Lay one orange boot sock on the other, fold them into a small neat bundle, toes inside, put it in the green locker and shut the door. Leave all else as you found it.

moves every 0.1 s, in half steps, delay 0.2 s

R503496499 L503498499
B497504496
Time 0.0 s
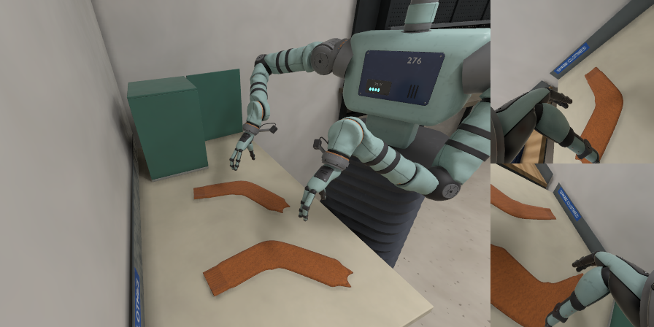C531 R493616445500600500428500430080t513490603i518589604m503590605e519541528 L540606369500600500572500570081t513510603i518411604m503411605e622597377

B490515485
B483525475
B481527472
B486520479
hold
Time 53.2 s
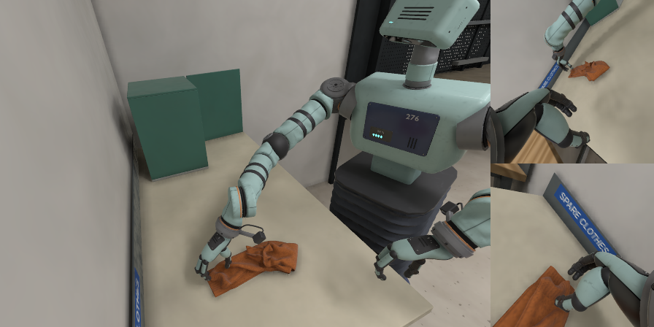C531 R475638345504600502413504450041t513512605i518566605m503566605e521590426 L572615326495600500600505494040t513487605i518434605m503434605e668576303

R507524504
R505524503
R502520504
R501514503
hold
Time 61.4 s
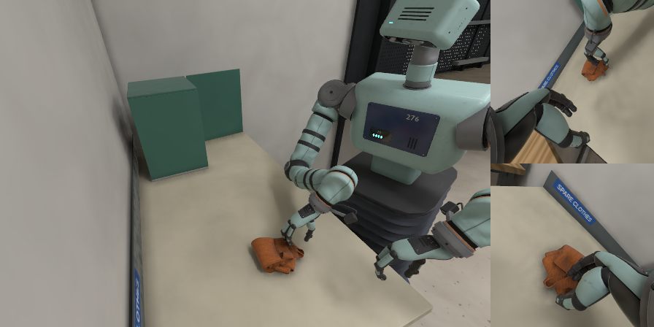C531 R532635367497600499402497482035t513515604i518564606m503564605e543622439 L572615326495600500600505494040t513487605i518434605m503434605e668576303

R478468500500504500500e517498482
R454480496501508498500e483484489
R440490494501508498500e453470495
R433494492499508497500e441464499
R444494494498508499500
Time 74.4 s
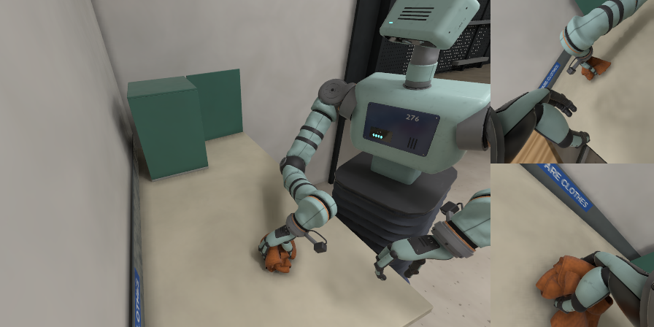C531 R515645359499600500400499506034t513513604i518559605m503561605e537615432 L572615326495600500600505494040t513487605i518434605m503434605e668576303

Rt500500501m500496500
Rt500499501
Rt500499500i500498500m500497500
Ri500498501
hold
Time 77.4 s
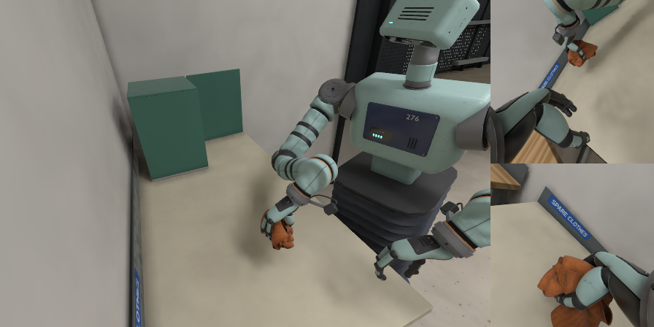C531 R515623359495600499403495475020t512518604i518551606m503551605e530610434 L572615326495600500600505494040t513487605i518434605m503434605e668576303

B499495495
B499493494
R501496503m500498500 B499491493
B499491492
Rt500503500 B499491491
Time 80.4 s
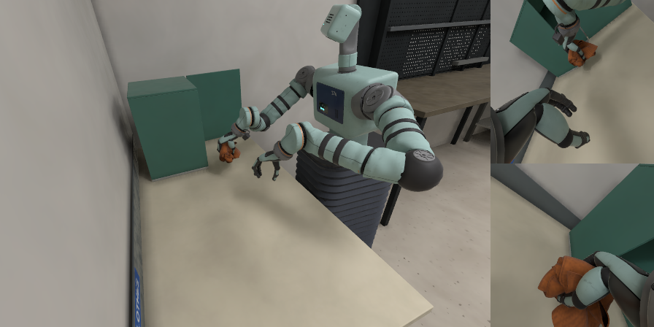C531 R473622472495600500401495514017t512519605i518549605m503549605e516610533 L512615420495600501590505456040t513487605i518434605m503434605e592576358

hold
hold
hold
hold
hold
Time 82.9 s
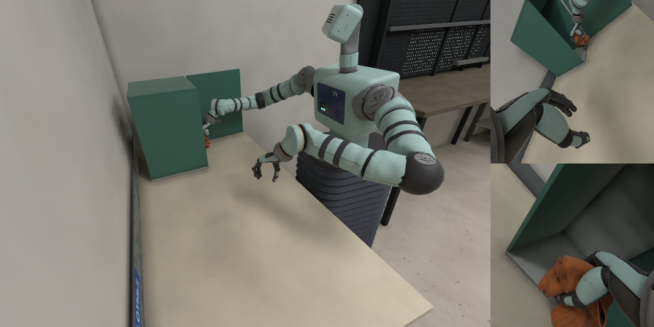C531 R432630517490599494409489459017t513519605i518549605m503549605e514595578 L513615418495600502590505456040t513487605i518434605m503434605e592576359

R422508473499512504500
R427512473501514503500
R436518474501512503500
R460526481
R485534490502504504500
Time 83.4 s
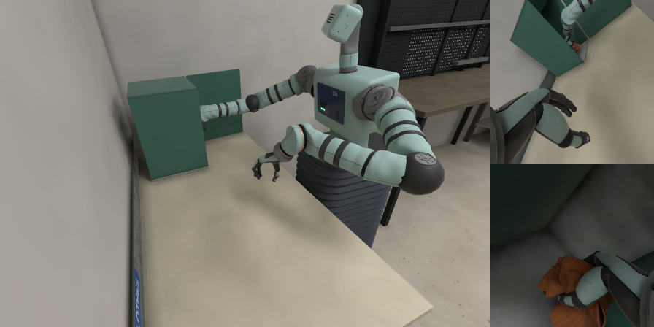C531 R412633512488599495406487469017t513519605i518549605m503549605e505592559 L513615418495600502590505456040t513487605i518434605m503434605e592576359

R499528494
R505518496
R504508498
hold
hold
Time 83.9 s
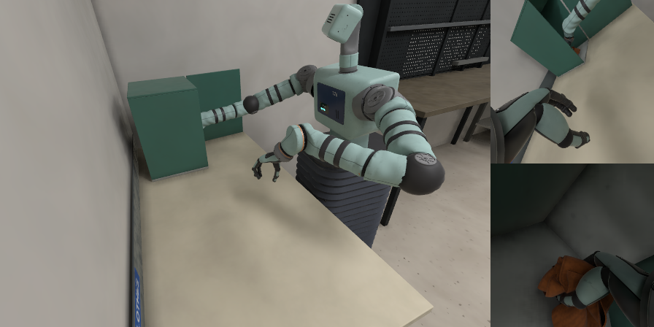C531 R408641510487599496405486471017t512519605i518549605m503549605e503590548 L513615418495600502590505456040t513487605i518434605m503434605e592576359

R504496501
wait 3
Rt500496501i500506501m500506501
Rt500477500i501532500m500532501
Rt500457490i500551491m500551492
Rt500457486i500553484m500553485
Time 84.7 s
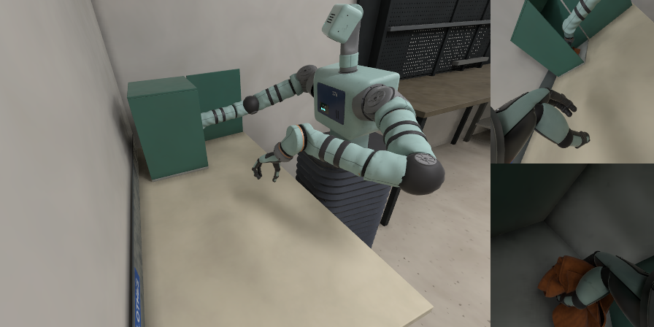C531 R408641510487599496405486471018t512519605i518550606m503550605e503590547 L513615418495600502590505456040t513487605i518434605m503434605e592576359

Rt500469485
hold
Rt501494494i500506495m501506495
Rt501498497
Rt500499498
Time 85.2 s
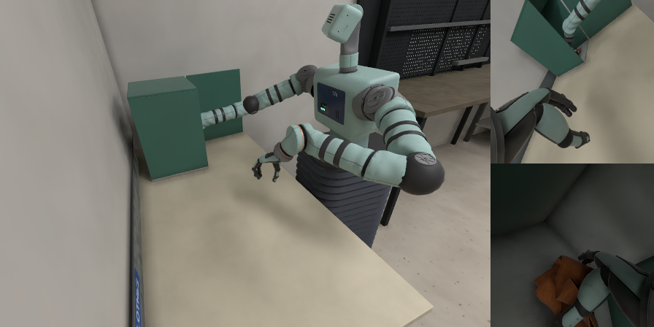C531 R408641510487599496405486471080t512471592i518608592m503608593e503590547 L513615418495600502590505456040t513487605i518434605m503434605e592576359

hold
hold
R504484501t500504504i500495504m500496504
R506468502m500495504
R507446504t500504504i500495504m500496504
R508432506498498499500t500503502i500495504m500495504
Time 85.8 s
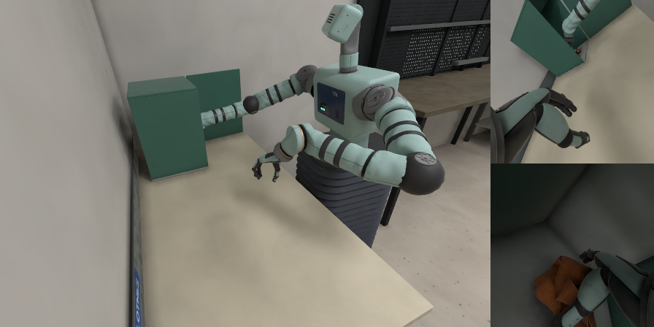C531 R408640509487599496405486471080t513469589i518610590m504610591e503590548 L513615418495600502590505456040t513487605i518434605m503434605e592576359

R523430508498496499500i500495504m500496504
R544438517500492500500t500502502i500495504m500495504
R569458526500486500500t500502502i500495504m500495504
R589480535498482499500t500502502i500494504m500494504
R602490538498480499500t500503502i500493504m500494503e545512602
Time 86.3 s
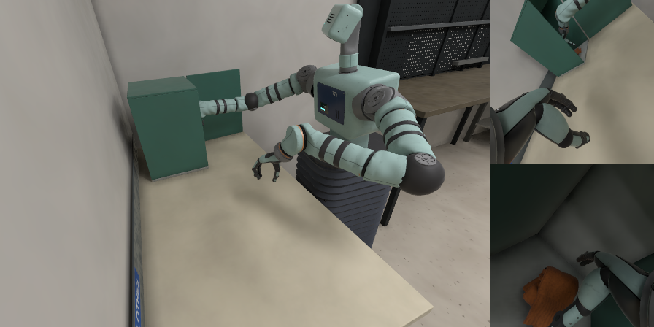C531 R413624511487599496406486468080t513474594i518602597m504603598e504589559 L513615418495600502590505456040t513487605i518434605m503434605e592576359

R603488537499478497500t500504502i500493504m500494503e549500597
R601484536499478497500t500504502i500494503m500494503
R598474533498480499500t500504503i500494503
R596462532498482499500t500504503i500494503m500495503
R593454530498484499500t500504502m500495502
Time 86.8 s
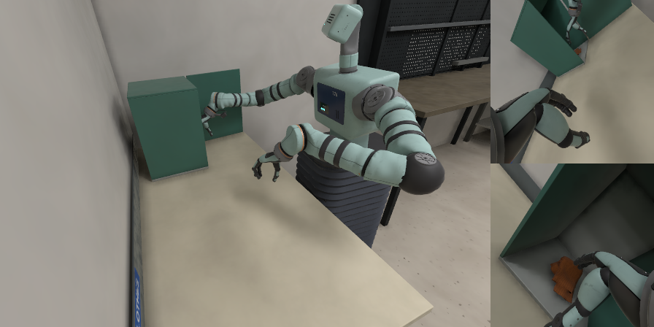C531 R439620521487599493414485452080t513479597i518593602m504594603e517592586 L513615418495600502590505456040t513487605i518434605m503434605e592576359

R589450528498484499500t500504502i500497501m500495501
R583448526498486499500t500507503i500497501m500495500
R566458520498488499500t500505503i500495501m500495500
R544472513499492497500t500505502i500495500m500495500
R523486505499496497500t500504502m500495500
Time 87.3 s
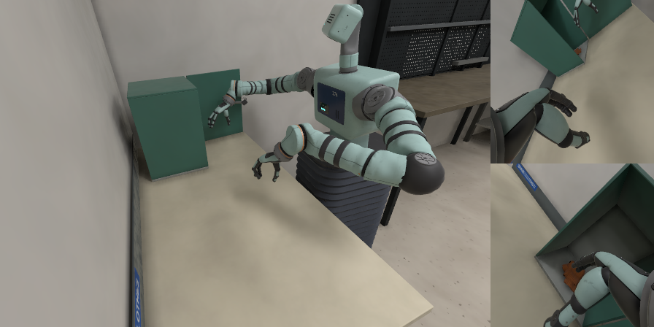C531 R463608529486599490422483440080t513485601i518586605m504587605e532580606 L513615418495600502590505456040t513487605i518434605m503434605e592576359

Rt500504501i500497499m500495500
Rt500506501i500496500m500495500
Rt500508501i500495500m500495500
Rt500507500i500494500m500495500
Rt500506500i500495500m500495500
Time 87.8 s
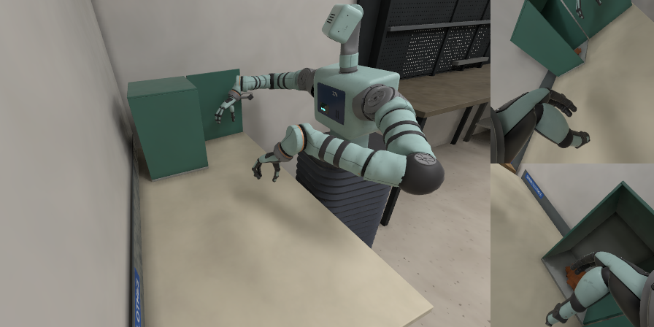C531 R469605530488599489424483437074t513493604i518579605m504580605e535575609 L513615418495600502590505456040t513487605i518434605m503434605e592576359

Rt500505500i500495500m500495500
Rt500506500i500494500m500495500
Rt500506500m500495500
Rt500506500i500495500m500495500
Rt500506500i500495500m499495500
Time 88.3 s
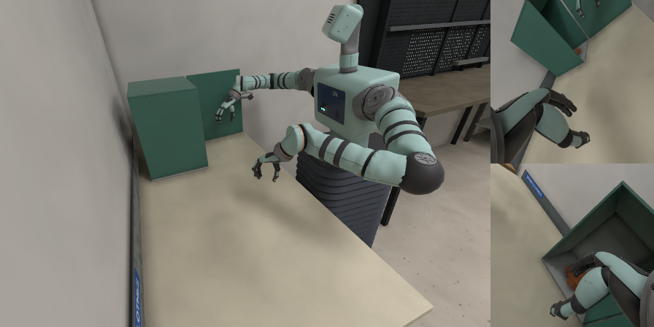C531 R469605530488599489424483437057t513502604i518571605m504572605e535575609 L513615418495600502590505456040t513487605i518434605m503434605e592576359

Rt500506500i500495500m499495500
Rt500505500i500495500m500495500
Rt500505500i500495500m500495500
Rt500505500i500495500m500495500
Rt500504500i500495500m500495500
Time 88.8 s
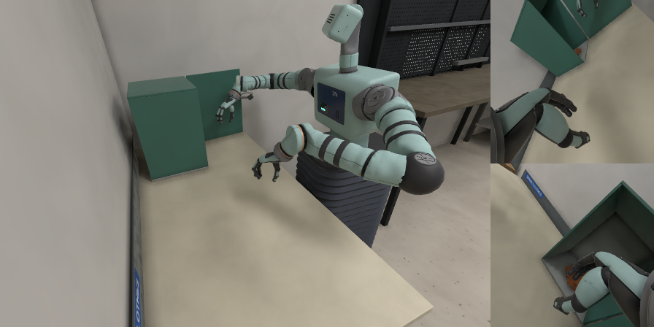C531 R469605530488599489424483437041t513510604i518564605m503565605e535575609 L513615418495600502590505456040t513487605i518434605m503434605e592576359

Rt500504500i500495500m500495500 B497499495
Rt500504500i500495500m500495500 B490495483
Rt500504500i500495500m500495500 B481489467
Rt500504500i500495500m500495500 B472485452
Rt500504500i500495500m500495500 B465483442
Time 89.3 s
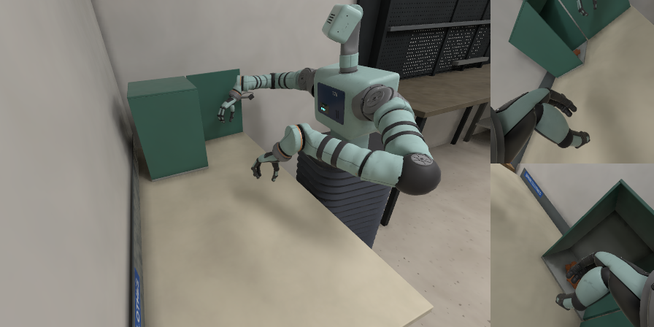C531 R471605534488599490423484439028t513516604i518557605m503558605e540575613 L512616421496600503589505454040t513487605i518434605m503434605e590576360

Rt500504500i500495500m500495500 B462482437
Rt500505500i500495500m500495500 B463482438
Rt500505500i500495500m500495500 B467483445
Rt500505500i500495500m500495500 B474487456
Rt500505500i500494500m500495500 B483492471
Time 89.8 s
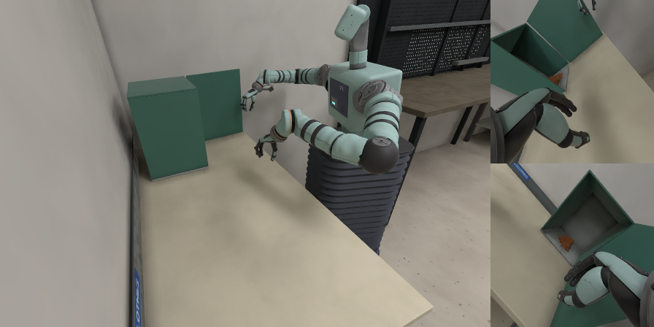C531 R500604577485599492411483457015t513522604i518549605m503550605e582575637 L516615457496600503577505436040t513487605i518434605m503434605e578576380

Rt500505500i500495500m500495500
Rt500505500m500496500
Rt500505500
Rt500505500
Rt500505500
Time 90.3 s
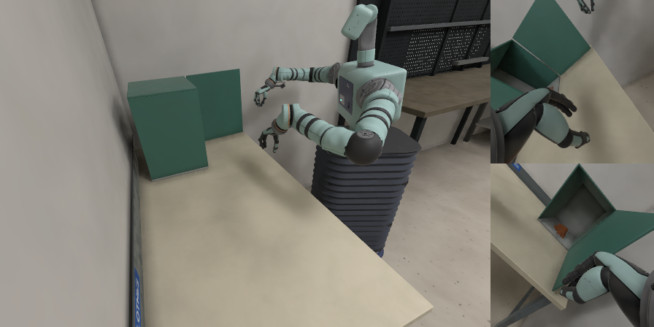C531 R514605592485599494408483465001t513529604i518543606m503543606e601575645 L519615471496600503570505429040t513487605i518434605m503434605e574576389

Rt500505500
Rt500503499i500497499m500499499
Rt500507498i499495498m500498499
Rt500503499i499497499
Rt500504499i499497499
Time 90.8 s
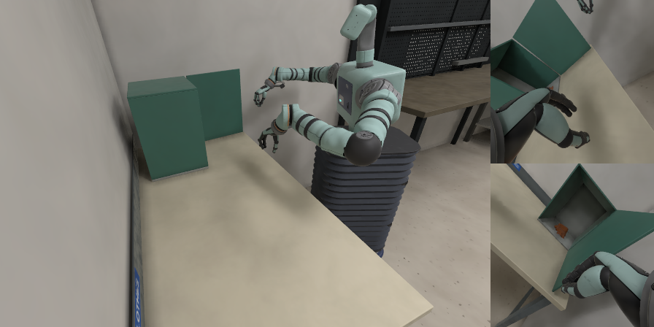C531 R514605592485599493408483465000t513534605i518543606m503542605e602575645 L519615471496600503571505429040t513487605i518434605m503434605e574576389

R502494501i500497499
R496480507494500498500
R484462513487502494500t501503499
R470440521479502491500
R458422527473504490500
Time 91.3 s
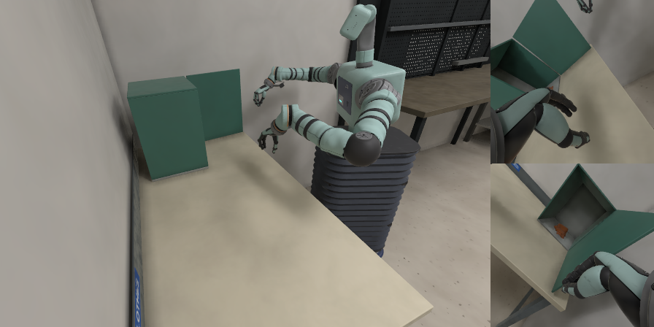C531 R513603592485599492408483465000t512534605i518542605m503541605e601574645 L519615471496600503571505429040t513487605i518434605m503434605e574576389

R455414532469504489500
R455412532469504489500
R456412531469504489500
R452414529472504488500
R445424519475504491500
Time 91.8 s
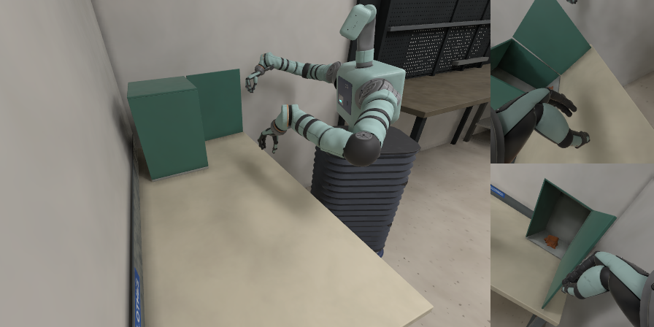C531 R502583599495594467405485472000t512534605i518542605m503541605e592568643 L518615471496600503571505429040t513487605i518434605m503434605e574576389

R437436504480502494500
R431456485489502498500
R434474466497504501500
R460486440501506506500
R491494422500510512500
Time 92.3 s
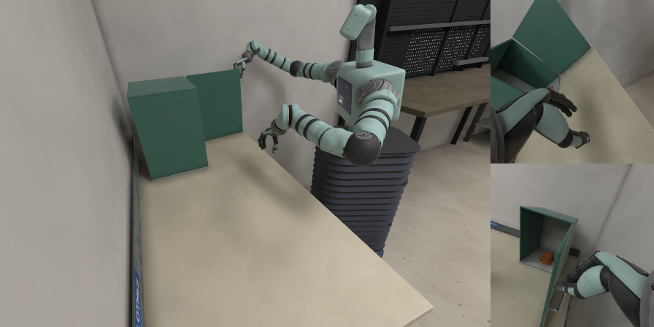C531 R485565602502585448404488476000t512534605i518542605m503541605e572563633 L518615471496600503571505429040t513487605i518434605m503434605e574576389

R517500416498512513500
R532504411497512515500
R530506407496512517500e513530506
R523508403496512517500
R514510399496514517500
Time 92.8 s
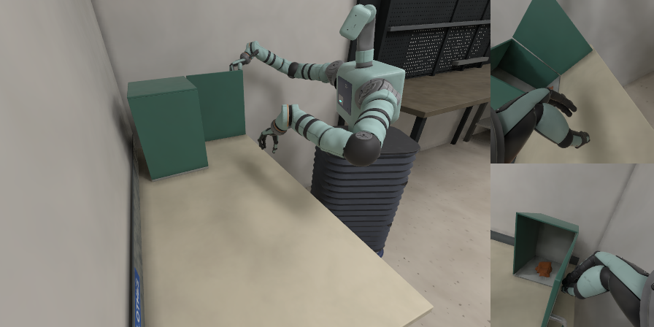C531 R483564581490585448403479485000t512534605i518542605m503541605e571565632 L519615471496600503571505429040t513487605i518434605m503434605e574576389

R505510398495514518500
R498508398494514520500
R490508400494516520500
R480508403497516519500
R472508405496516521500
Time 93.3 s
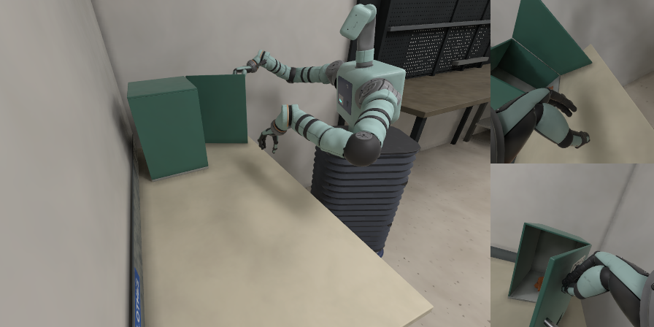C531 R484567554469579447407463499000t512534605i518541605m503541605e566572627 L518615471496600503571505429040t513487605i518434605m503434605e574576389

R465508408496516521500
R456508414497516519500
R449510421498516521500
R444512429498516521500
R442510435498516521500
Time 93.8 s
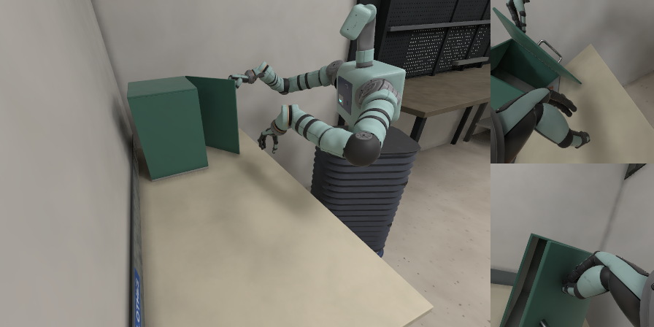C531 R474569528448570451416447513000t512534605i518541605m503541605e552584604 L518615471496600503571505429040t513487605i518434605m503434605e574576389

R443510445497516519500
R445508456498514518500e485498428
R448510466500512514500i500498499e487490439
R458506477500510512500
R468504486499508509500
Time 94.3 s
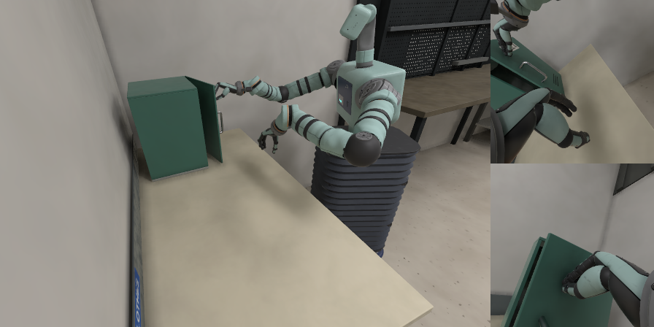C531 R458572510430558457429434525000t512534605i518541605m503541605e546587581 L518615471496600503571505429040t513487605i518434605m503434605e574576389

R479502496t500503499
R490500501501504503500i500501500
R496498502
R501498503i500501500
hold
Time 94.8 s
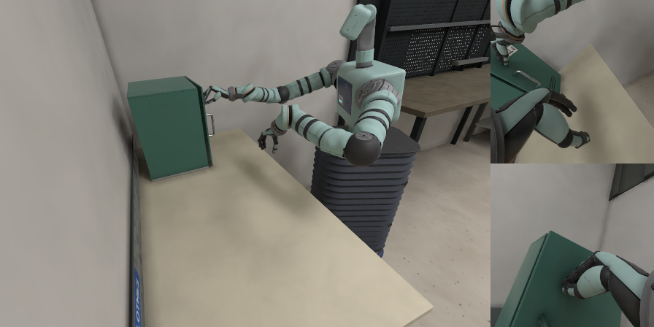C531 R450573506424553461436429529000t512533605i518540605m503540605e544586572 L518615471496600504571505429040t513487605i518434605m503434605e574576389

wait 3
R502496504
R503496507
hold
Rt501503498
hold
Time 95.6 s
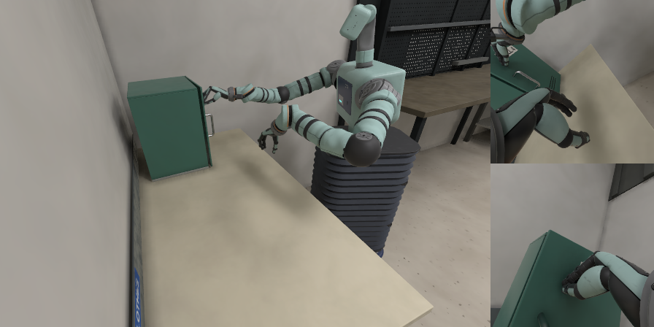C531 R449573506424553462436429529000t512533605i518540605m503540605e544586571 L518615471496600504571505429040t513487605i518434605m503434605e574576389

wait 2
R502496501
hold
R502496501499500502500
R500496500
R497498501
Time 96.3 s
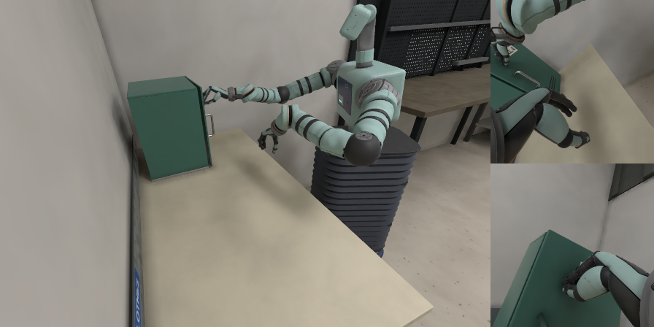C531 R449573506424553462436429529000t512532604i518540605m503540605e544586571 L518615471496600504571505429040t513487605i518434605m503434605e574576389

R497498501
R499496502
R499496502t500504499
R497498501
R498498499
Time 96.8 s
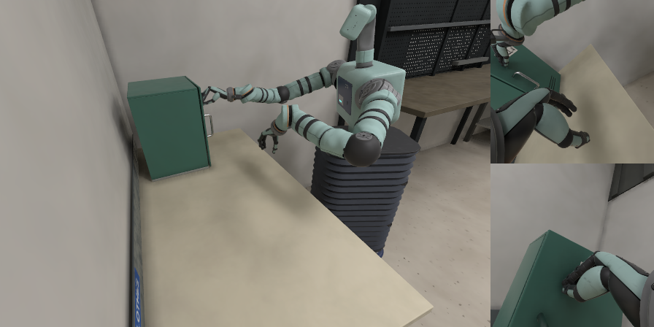C531 R448573506424552462436429530000t512532604i518540605m503540605e544585570 L518615471496600504571505429040t513487605i518434605m503434605e574576389

R500496500
R500496500
R497496501499502502500
R497496501
R503498502500500500500
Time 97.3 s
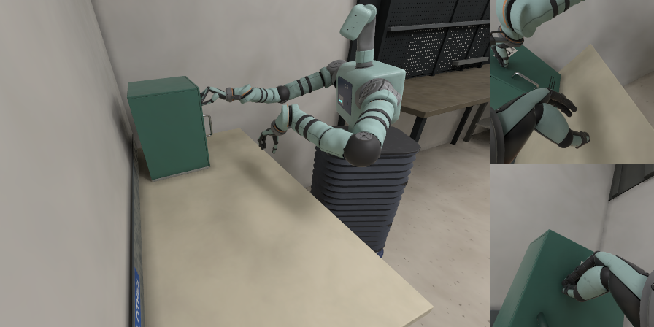C531 R447573505424552462437429530000t511532604i518539604m503540605e544585569 L519615471496600504571505429040t513487605i518434605m503434605e574576389

Rt501504499
Ri501502500
hold
Rt501503499
hold
R508496503t501502499i501503501m500501500
R522496510t500493501i501513503m500510502
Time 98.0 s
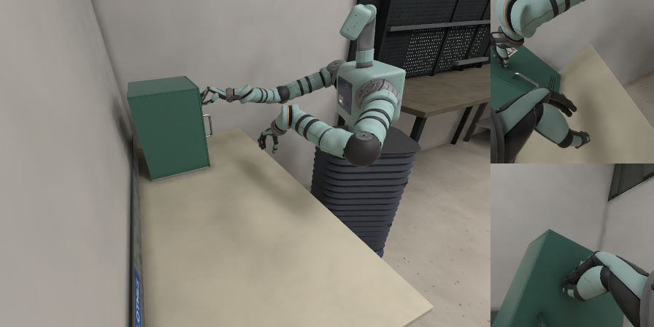C531 R447573505423552462437429530000t511533604i518539604m503540605e544585569 L518615471496600504571505429040t513487605i518434605m503434605e574576389

R540496519t500476502i501529504m499525503
R562496529t500468500i502537501m500532501
R576498533t501473499i500528499e523544549
R565498529i499518498e520534539
R546498521i498509497m500509498e514522526
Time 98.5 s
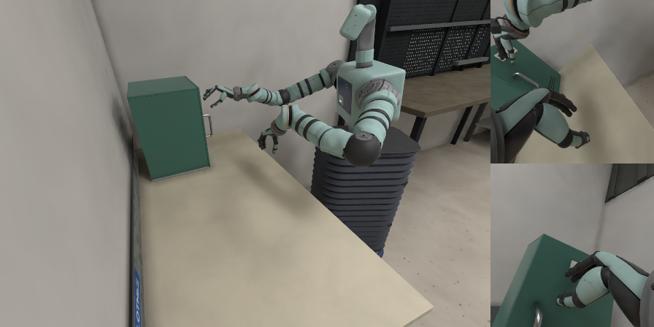C531 R457573510423552462437429530043t512510606i520566609m503566607e547591575 L518615471496600504571505429040t513487605i518434605m503434605e574576389

R524498511t500498500i499505498
Rm500504499
Ri499500499
hold
hold
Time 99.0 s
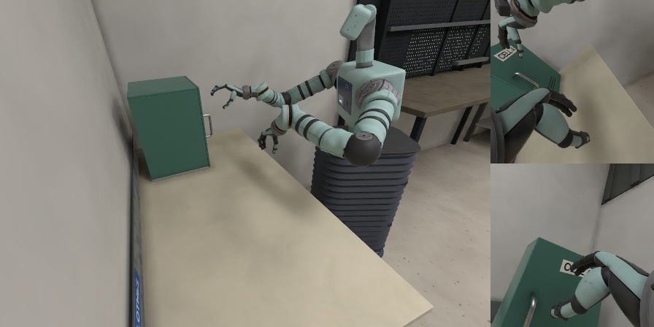C531 R465573513423552462437429530066t512500604i518579606m503578605e550596582 L518615471496600504571505429040t513487605i518434605m503434605e574576389

hold
R503498502
hold
hold
hold
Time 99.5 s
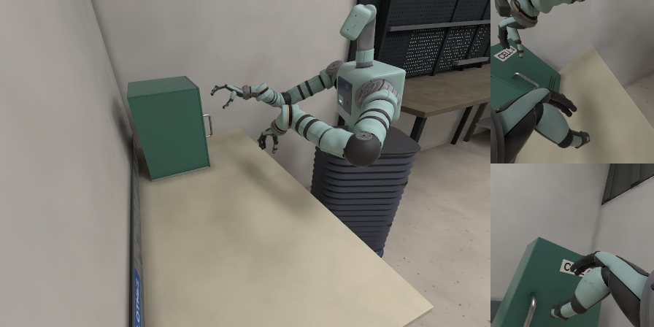C531 R465573513423552462437429530065t512500604i517578605m503578605e550597582 L518615471496600504571505429040t513487605i518434605m503434605e574576389

hold
hold
hold
hold
hold
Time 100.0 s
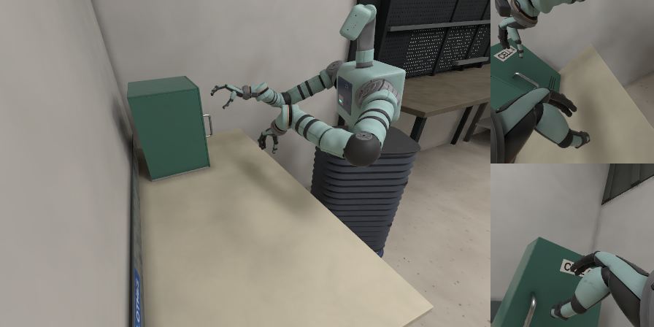C531 R465573513423552462437429530065t512500604i517578605m503578605e550597582 L518615471496600504571505429040t513487605i518434605m503434605e574576389

done
